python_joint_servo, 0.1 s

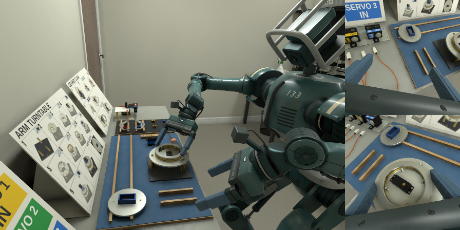R joints 86 37 -91 111 -126 45 43, 523 -4 95, 55 55 -63, 70 -71 -1, 103. L joints 78 85 -68 119 -89 49 4, 489 309 170, 66 -39 -64, -51 -86 0, 110. Torso joints 283. Base. Camera 650 693 495, -17 -92 -36, -98 17 3
right.servo_j([1.505, 0.651, -1.595, 1.942, -2.200, 0.791, 0.759])
right.gripper.move(0.103)
left.servo_j([1.359, 1.491, -1.192, 2.072, -1.558, 0.856, 0.062])
left.gripper.move(0.110)
torso.move(0.283)
base.move(0.000, 0.000, 0.000)

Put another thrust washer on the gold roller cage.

right.servo_j([1.503, 0.651, -1.596, 1.942, -2.204, 0.791, 0.760])
right.gripper.move(0.110)
